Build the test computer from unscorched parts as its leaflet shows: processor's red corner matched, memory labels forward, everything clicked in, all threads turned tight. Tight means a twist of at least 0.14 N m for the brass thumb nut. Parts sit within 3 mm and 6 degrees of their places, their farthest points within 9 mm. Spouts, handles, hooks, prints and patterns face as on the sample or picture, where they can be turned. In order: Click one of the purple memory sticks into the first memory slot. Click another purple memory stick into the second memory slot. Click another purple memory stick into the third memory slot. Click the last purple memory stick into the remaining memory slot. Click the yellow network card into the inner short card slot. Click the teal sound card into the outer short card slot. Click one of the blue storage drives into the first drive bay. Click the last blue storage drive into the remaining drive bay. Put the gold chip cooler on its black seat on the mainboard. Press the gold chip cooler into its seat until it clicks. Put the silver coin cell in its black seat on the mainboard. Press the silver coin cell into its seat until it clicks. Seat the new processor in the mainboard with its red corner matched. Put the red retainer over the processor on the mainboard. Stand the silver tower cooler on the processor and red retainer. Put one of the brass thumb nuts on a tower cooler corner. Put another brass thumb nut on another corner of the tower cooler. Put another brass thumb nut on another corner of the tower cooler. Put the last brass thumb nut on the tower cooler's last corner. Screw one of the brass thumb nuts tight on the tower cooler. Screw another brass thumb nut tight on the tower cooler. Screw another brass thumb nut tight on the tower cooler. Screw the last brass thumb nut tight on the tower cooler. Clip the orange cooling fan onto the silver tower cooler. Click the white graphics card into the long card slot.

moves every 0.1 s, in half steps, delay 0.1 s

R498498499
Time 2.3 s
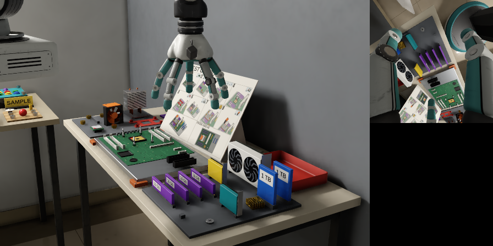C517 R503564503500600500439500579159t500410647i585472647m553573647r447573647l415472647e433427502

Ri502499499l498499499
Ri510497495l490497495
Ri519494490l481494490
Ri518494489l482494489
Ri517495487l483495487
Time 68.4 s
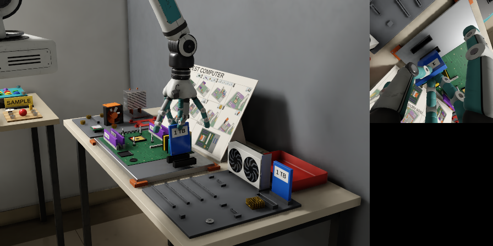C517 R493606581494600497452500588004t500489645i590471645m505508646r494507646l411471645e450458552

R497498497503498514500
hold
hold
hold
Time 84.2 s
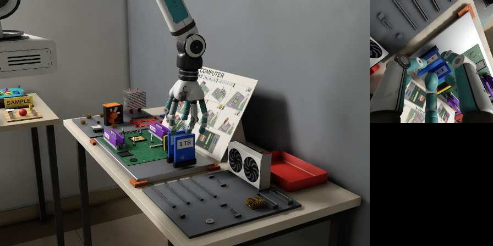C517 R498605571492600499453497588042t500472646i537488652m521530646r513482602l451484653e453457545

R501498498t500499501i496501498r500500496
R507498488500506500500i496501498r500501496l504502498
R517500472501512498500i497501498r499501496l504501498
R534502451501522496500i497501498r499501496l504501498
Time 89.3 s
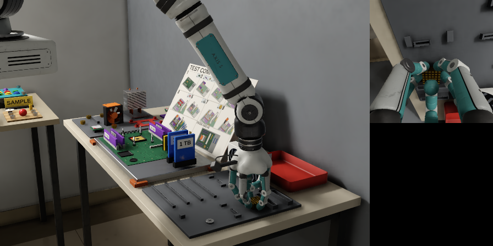C517 R544634508508600503553493584028t500480647i519493647m515520652r512483593l476492652e475492508

R494434504501502498500
R486412509500506500500
R469408524500512500500
R451418543500520500500
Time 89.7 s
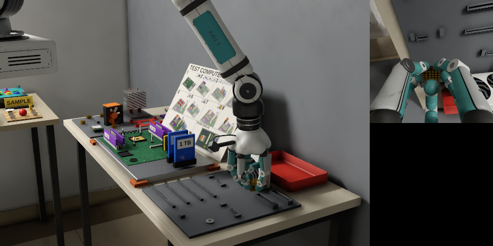C517 R542619510509600503556493583028t500480647i519493647m515520652r512483593l476492652e472480508

R431440561500528500500
R415462574500534500500
R406478581500538500500
R405486583500540500500
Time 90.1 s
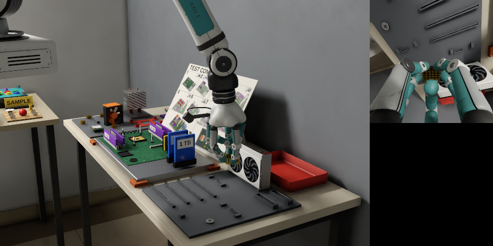C517 R523608526510600500576492565028t500480647i519493647m515520652r512483593l476492652e463459519

R405490583499540502500
R403490583501540503500
R403490583502542501500
R404488581500542500500
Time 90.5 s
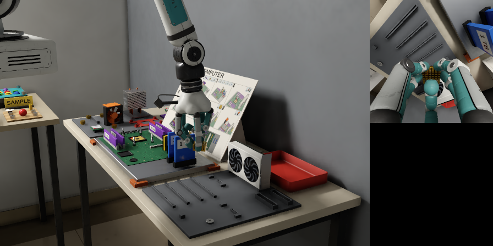C517 R502606545509600497592493539028t500480647i519493647m515520652r512483593l476492652e454451533

R404488581500540500500
R405490583502542501500
R405490583502542501500
R404490581500542500500
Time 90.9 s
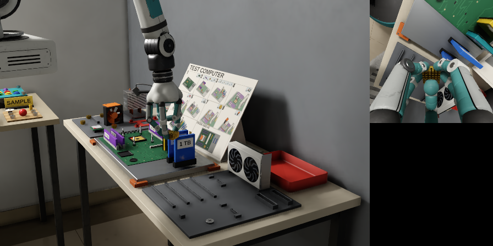C517 R481604564508599494599492509028t500480647i519493647m515520652r512483593l476492652e443447547

R406490581502542501500
R406492581502540501500
R409496578502540501500
R413506575502538501500
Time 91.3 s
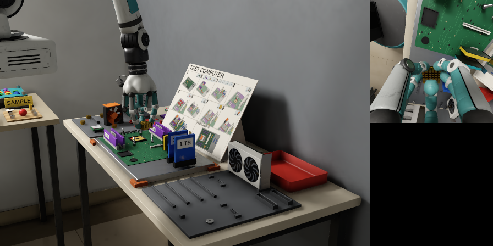C517 R460602582507599492597491478028t500480647i519493647m515520652r512483593l476492652e431445559

R427528562502532501500
R445550547502526501500
R465564529502516501500
R482568514502508501500
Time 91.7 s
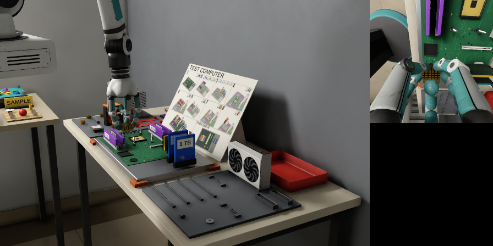C517 R448610593506599491592491461028t500480647i519493647m515520652r512483593l476492652e426450568

R492564505502504501500
R498558499
R501548498
R499536497500500500500
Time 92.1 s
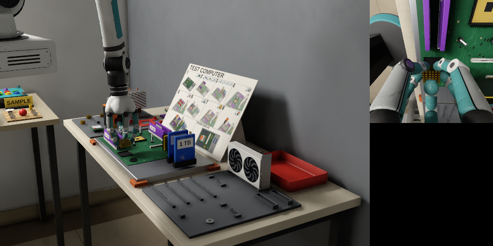C517 R446624595505599491591492458028t500480647i519493647m515520652r512483593l476492652e428462576

R499520497
hold
hold
hold
hold
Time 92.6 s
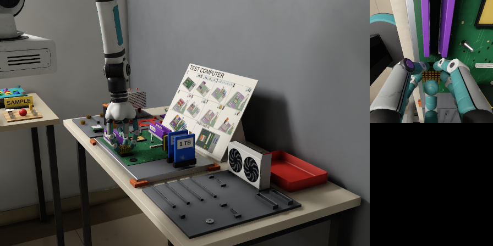C517 R446628595505599491591492458028t500480647i519493647m515520652r512483593l476492652e429467578

hold
R502498494
hold
hold
hold
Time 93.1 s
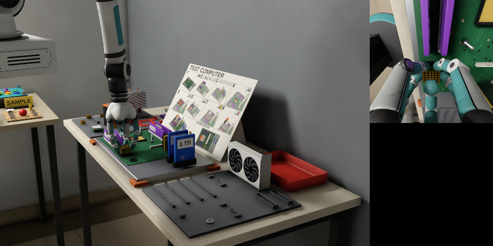C517 R446628594505599491591492458028t500480647i519493647m515520652r512483593l476492652e430467578

R503502499499502502500
R503506499
R503510499499502502500
R501510498
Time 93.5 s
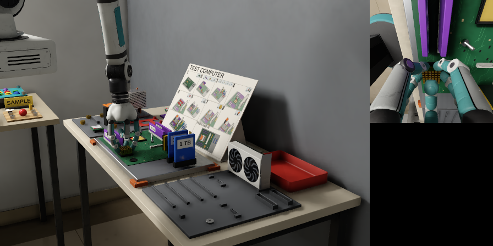C517 R447630595504599490590493457028t500480647i519493647m515520652r512483593l476492652e431469579

R501506498
Rt500500499i500501499
hold
Rt500501498i499502498
Rt500491499i506499499m503505500l494498500
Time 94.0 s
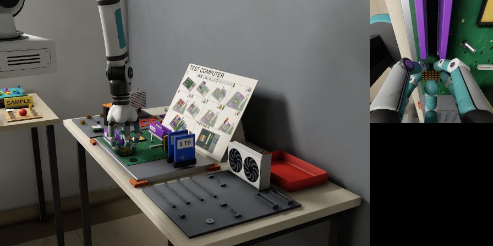C517 R447631595503599490590493457029t500479646i520494646m515519652r512483593l476491652e431470579

Rt500491499l494499500
Rt500489500i506498500m503505500l494499500
R499500497t500497501i505498501m503505500l494499499
Rt500501501i502499501m503505499l494498499
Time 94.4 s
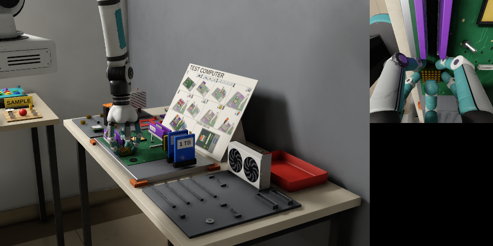C517 R447631595503599490590493457040t500468646i526492646m519525652r512483593l470490652e431470579

Rm503505499l494498499
Rm503505499l494498499
Rm503505499l494498499
Rm503505499l496499499
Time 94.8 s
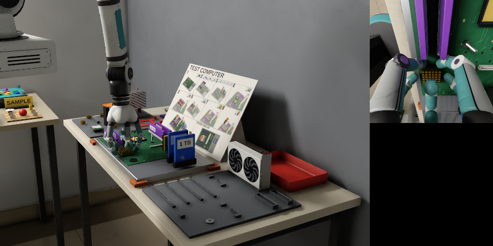C517 R447631595503599490590493457042t500471646i527491647m522530651r512483593l464488651e431470579

Rm502503498l499500498
Rm500500498
Rm499498498l502501498
Rm498497498l503501498
R501496498
R502488494
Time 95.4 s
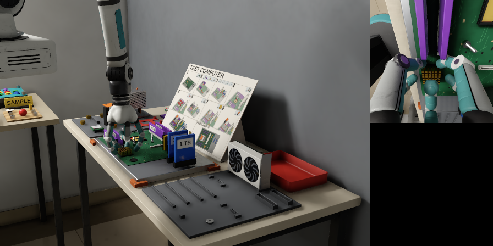C517 R447631595503599490590493457043t500471646i527491647m522530647r512483593l464489647e431470579

R502482490
R505480487
R508480486
R505486487
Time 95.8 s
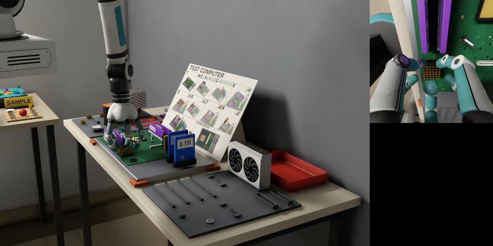C517 R448627593504599490590493457042t500471646i527491647m522530647r512483593l465489647e431466577

hold
hold
hold
Rt500514503i490503501m494492502l510503502
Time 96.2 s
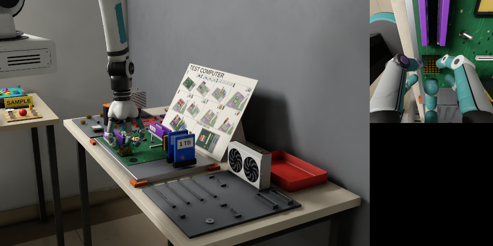C517 R448627592503599490590493457042t500471646i527491647m522530647r512483593l465489647e432466576

hold
Rt500518499i490503500m494492502l510503501
Rt500511497i490503500m494491501l510503501
Ri490503499m494491500l510503500
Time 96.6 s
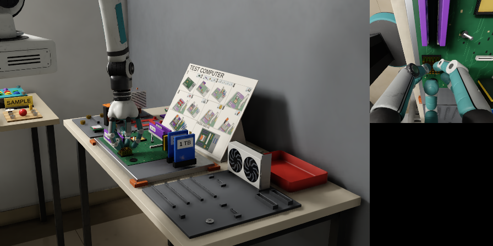C517 R448627592503599490590493457024t500488648i517495648m516522650r512483593l475492649e432466576

Ri492503499m493490499l510503499
Rm492489497l513504497
hold
hold
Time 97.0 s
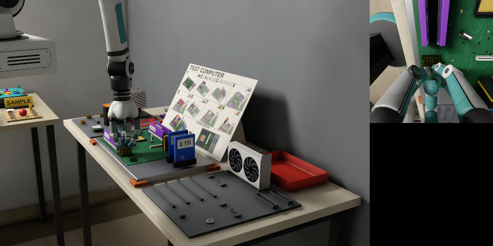C517 R448627592503599490590493457012t500492647i512497649m507510648r512483593l488496649e432466576

Ri496501498m498497498
hold
hold
R499506497
R499512497
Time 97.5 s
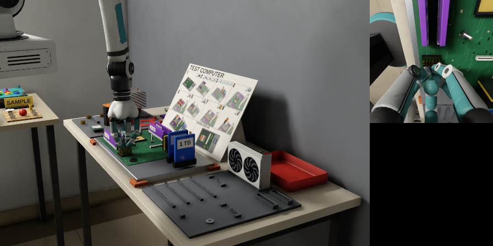C517 R448627592503599490590493457010t500492647i512497648m505508647r512483593l488496649e432466576

R501516498i496501498
R500524496i494501497
R500530496i491501497l508502496
R500534496i489501496l512503494
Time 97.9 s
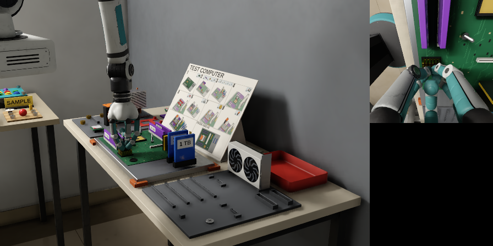C517 R448628592503600491590493457010t500492646i510498647m504509647r512483593l488497648e432467577

R502534494i487500496l517502492
Ri486499496l517500493
Ri486497496l517498493
Ri487496496l518497492
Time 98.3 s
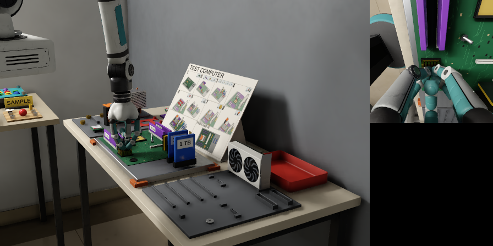C517 R448628593504600491590493457011t500492647i507499647m502510647r512483593l491499648e432467577

R500528489
R500500489
R500470489i501499499l501499499
R500454496i501500498
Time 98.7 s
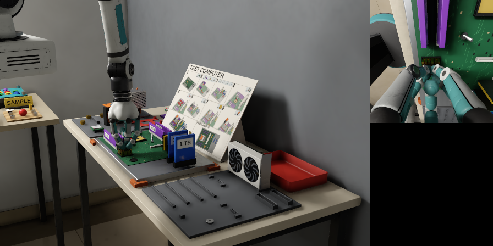C517 R449626592503599490590493457012t500489648i509496649m504509647r512483593l491497648e431465576

R497454497i499501497
R498474495i497501498
hold
hold
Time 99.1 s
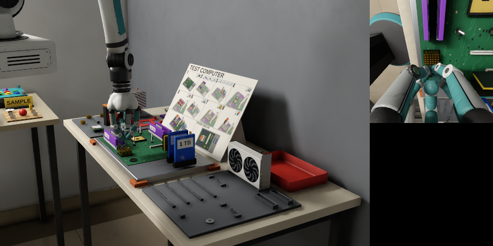C517 R448620592504599490590493457011t500490647i511497648m504509647r512483593l489498648e430460573

hold
Ri497500499m501498500r500500501l502500499
Rt500490504i506497503m507508504r496505517l488495504
Rt500463508i547484507m523529508r479529548l452483507
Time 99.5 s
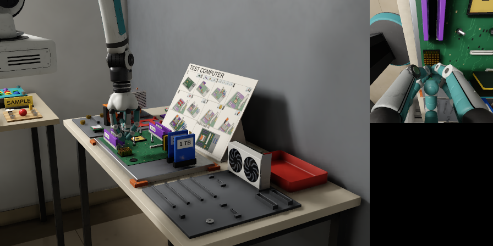C517 R448620592503599490590493457012t500490648i512497648m505509647r512483594l489498649e430460573

Rt500443505i583473494m535546505r455562555l424474496
Rt500439496i581474483m539553496r443578534l417473479
Rt500455491i554482477m529539492r454563508l442481475
Ri526492484r474537494l472491482
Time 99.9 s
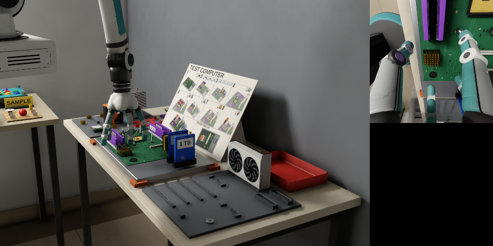C517 R448620592503599490590493457122t500425652i592470645m542559653r464548653l408470644e430460573

Rl488496490
Ri508497493m502503498l494498495
Ri505498495
R499496497t500506500m499499499r500499499
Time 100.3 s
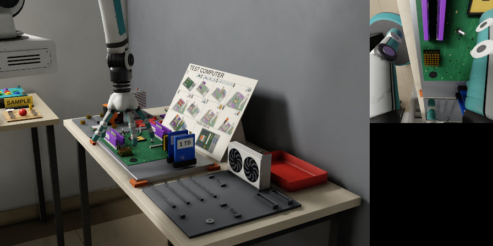C517 R448620592503599490590493457159t500410647i610464632m553572647r448572647l388463630e430460574

R501482498t500511500m497496500r503496500
R505462491500502500500t500512500m495494500r505493500
R522442470501510498500t500510500m494493500r506492500
R541436445503518499500t500507500m494492500r506492500
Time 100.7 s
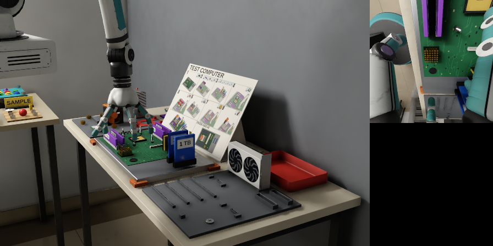C517 R450612589504599490589492454143t500423647i613463629m547566647r453565647l387463629e429453569

R563454421503526499500t500505500m494492500r506492500
R578480404503530499500t500504500m494491500r506492500
R582496399503532499500t500504500m494491500r506491500
R581502396503534499500t500505500m494491500r506491500
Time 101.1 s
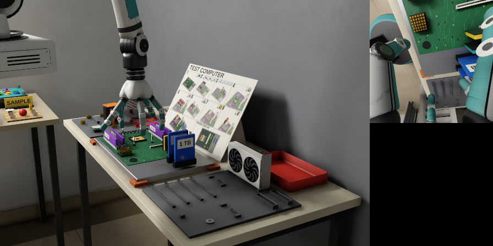C517 R464606573502600492578493438124t500429647i613463629m541556647r459556647l387463629e436447557

R581502396503534499500t500507500m494491500r507491500
R583500397503534499500t500508500m493491500r507491500
R583500397503534499500t500508500m493491500r507491500
R583502397503532499500t500508500m493491500r507490500
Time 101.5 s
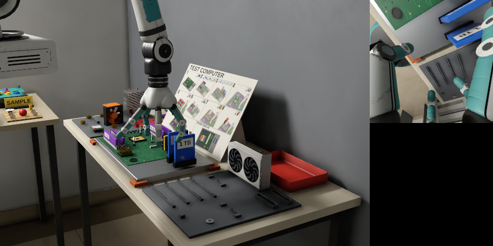C517 R485607547500600495557495418097t500439647i613463629m532544647r468544647l387463629e451449537

R583502397503532499500t500507500m493491499r507490498
R583502397501534498500t500508500m493490494r507490494
R581502396501534498500t500509499m493490490r506491490
R580500398503534499500t500510499m494491488r506491488
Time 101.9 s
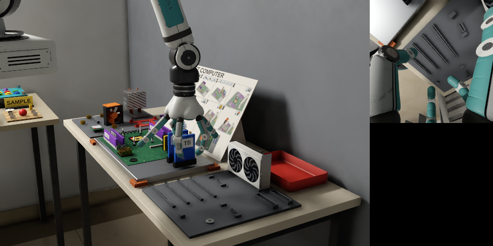C517 R503607524500600497534497406070t500449647i613463629m523531641r478531641l387463629e459453520

R580502398503534499500t500511495m494492491r506492492
R580508400501532498500t500511492m494492496r506492496
R573526411501528498500t500511489m494492499r506492499
R562546423501526498500t500510491m497495500r503495500
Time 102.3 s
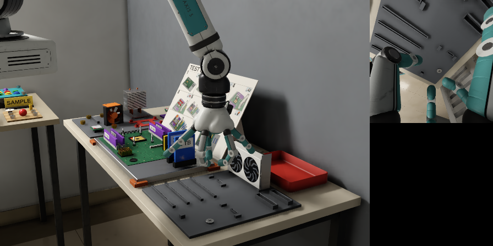C517 R521610503499600499510499400043t500464638i613463629m516522633r485521633l387463629e465463506

R543568446501518498500t500510495m497496500r502497500
R525580469501510498500t500508498
R510568487t500506499m499499499
R501546496499502497500t500502500
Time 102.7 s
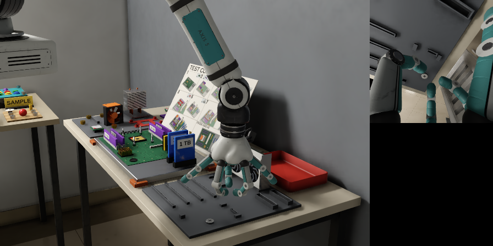C517 R528625494499600500500500400032t500474633i613463629m513518633r486518633l387463629e470476501

R497520501t500503500
hold
R497498501
hold
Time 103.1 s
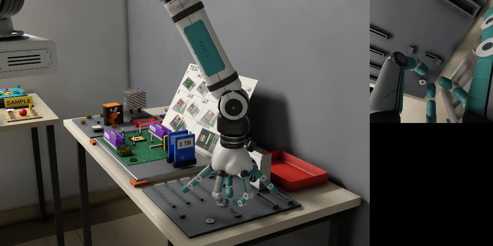C517 R528629494500600500500500400029t500478633i613463629m513518632r487518633l387463629e472481500

hold
hold
R497496503
hold
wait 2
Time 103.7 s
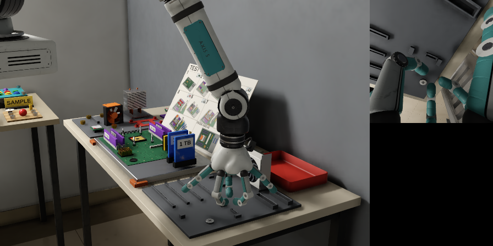C517 R528629495500600500500500400029t500478633i613463629m513518632r487518633l387463629e472481501

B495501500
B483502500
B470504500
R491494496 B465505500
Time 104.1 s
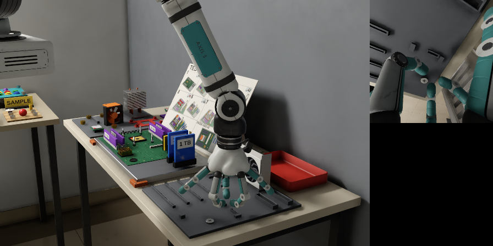C517 R524630493500600500500500400029t500478633i613463629m513518632r487518633l387463629e469481499

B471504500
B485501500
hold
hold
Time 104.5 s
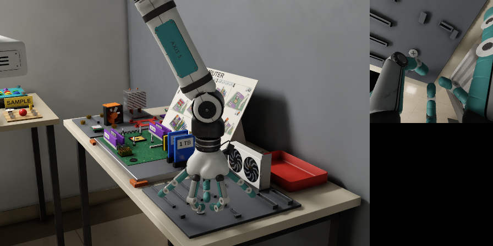C517 R514629486500600500500500400029t500478633i613463629m513518632r487518633l387463629e459481493

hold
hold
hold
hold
